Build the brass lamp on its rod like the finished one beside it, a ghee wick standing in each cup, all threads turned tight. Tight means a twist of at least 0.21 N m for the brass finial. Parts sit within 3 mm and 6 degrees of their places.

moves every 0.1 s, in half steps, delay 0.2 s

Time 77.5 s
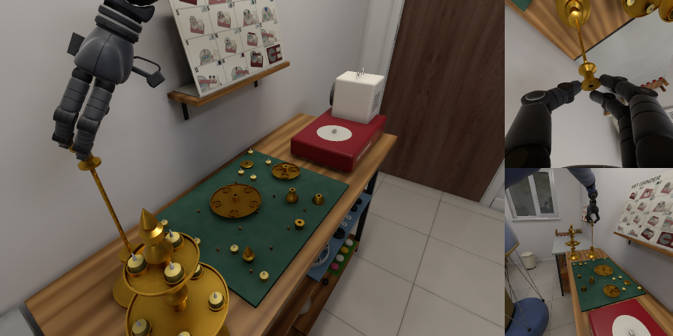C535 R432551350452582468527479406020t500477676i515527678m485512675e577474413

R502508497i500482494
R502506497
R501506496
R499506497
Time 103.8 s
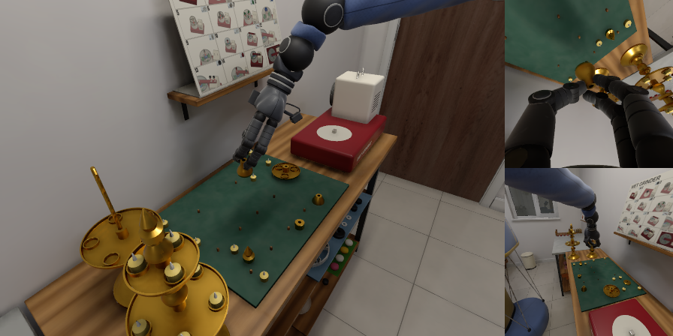C535 R493587391451582470516474405000t500486676i515516679m485500674e641499432

R433432450e430466489
R433432450e430464486
R433432450e429464483
R430430450e429464481
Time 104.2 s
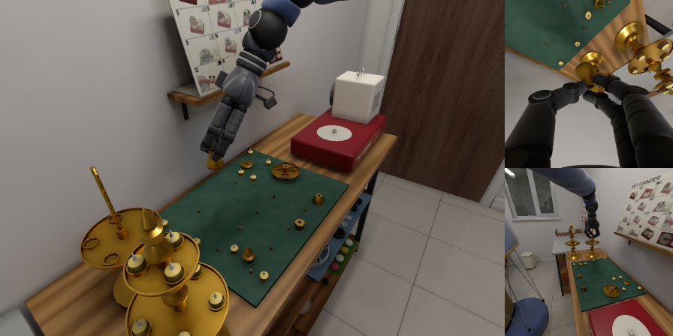C535 R477573380452582470516474405000t500486676i515516679m485500674e625489430

R433430450e428468478
R433432450e430466474
R433432450e430466472
R433432450e429466469
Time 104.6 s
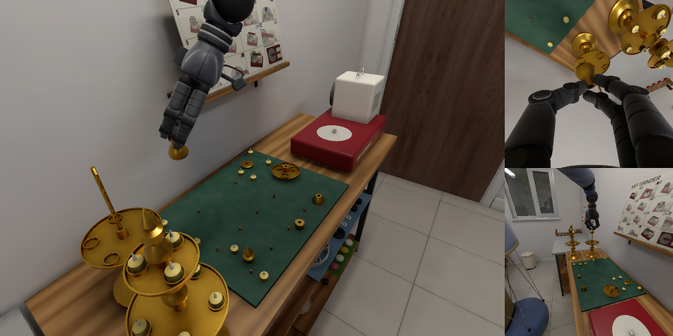C535 R462559370452582470516474405000t500486676i515516679m485500674e608480425

R431436448i500481492e429468466
R428452446e424474463
R428470446e424482463
R442486458
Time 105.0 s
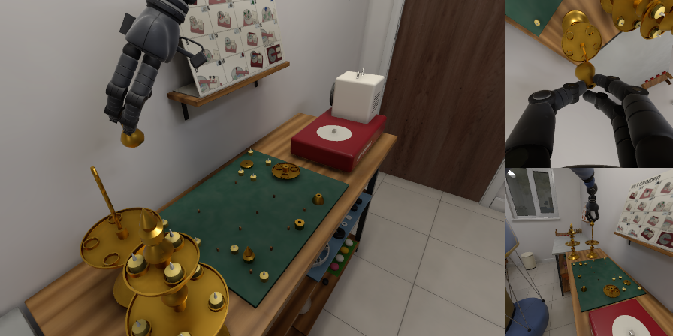C535 R444543358452582470516474405000t500486676i515516679m485500674e588470416

R463496473
R484498484
R494496491
R497496493
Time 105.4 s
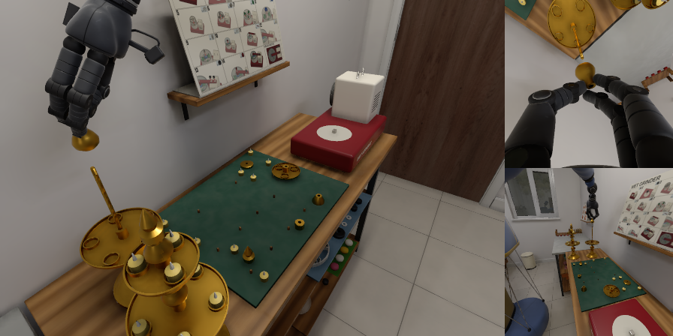C535 R433542350452582470516474405000t500486676i515516679m485500674e579469411

hold
hold
hold
hold
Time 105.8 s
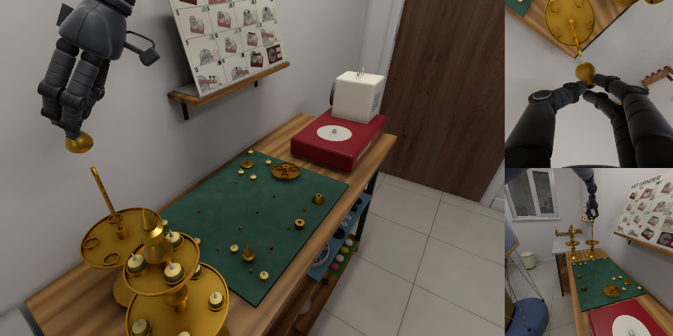C535 R432542349451582470516474405000t500486676i515516679m485500674e578469411

hold
R502504501494500498500
R502510504489500495500
R502518504491500496500
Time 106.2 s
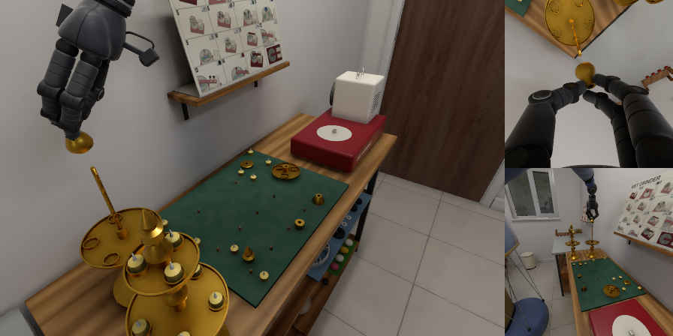C535 R432542349451582470516474405000t500486676i515516679m485500674e578469411

R503518499
R502520497
R502518497
R502510497
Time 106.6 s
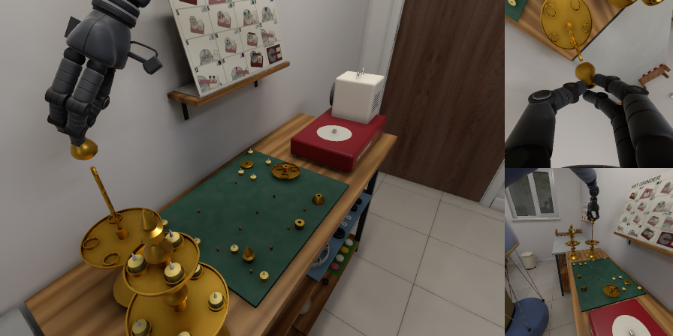C535 R432546351453581465515468406000t500486676i515516679m485500674e578473413

hold
Rt500511496i500480491
hold
R501496496
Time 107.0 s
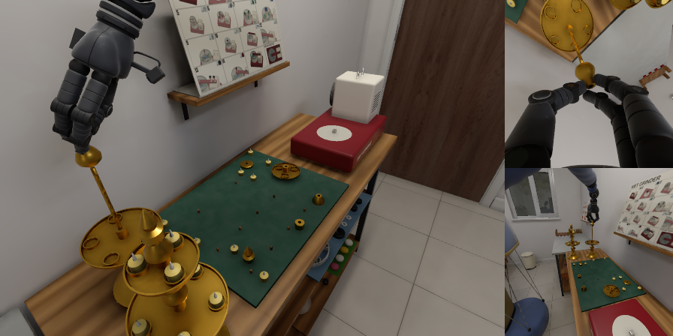C535 R432549350453581465515468406000t500486676i515516679m485500674e578475413

R501500496
R499504497
R499506497
R501504496
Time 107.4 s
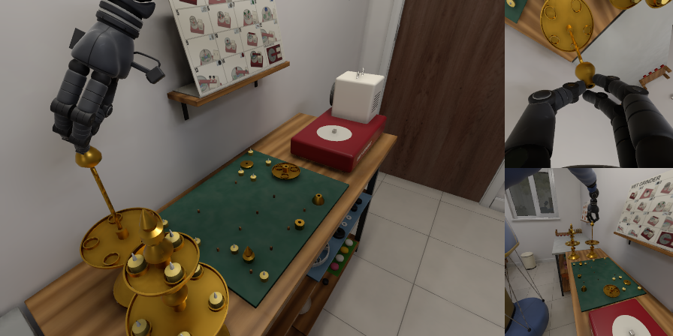C535 R432549350453581465515468406000t500485677i515515678m485499674e577476413

R502504497
R502504497
R502506497
R501504496
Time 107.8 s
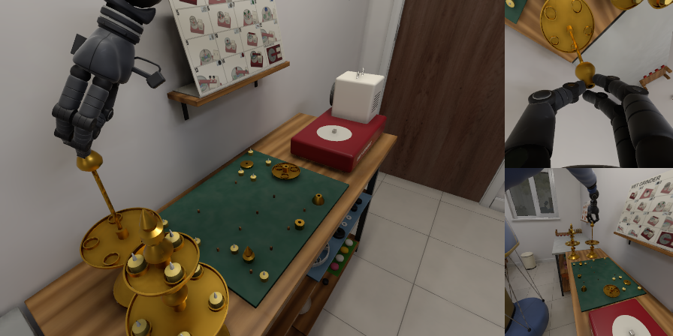C535 R432551350453581465515468406000t500485677i515515678m485499674e577476414

R499500497
hold
R502496497
R502496497
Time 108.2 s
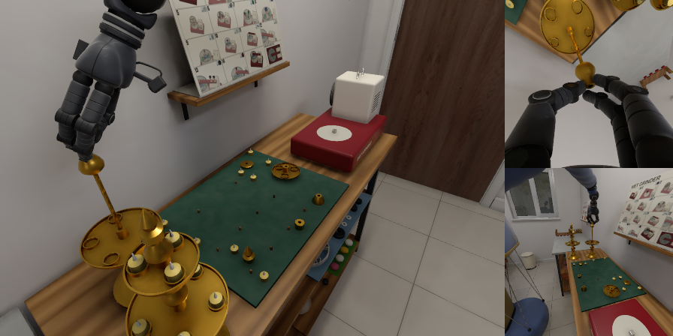C535 R432553350453581465515468406000t500485677i515515678m485499674e577477414

R501500498e497500498
R501524498e494512501
R501552496e493530507
R501578498e490546510
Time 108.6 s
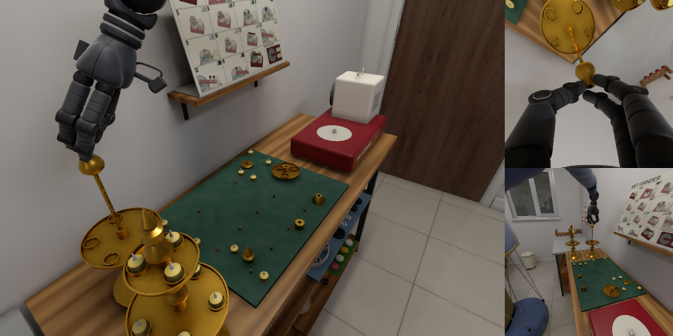C535 R432553350453581465515468406000t500485677i515515678m485499674e577477414

R501588498e490550510
R502590497500500500500
R502586497
R502570497
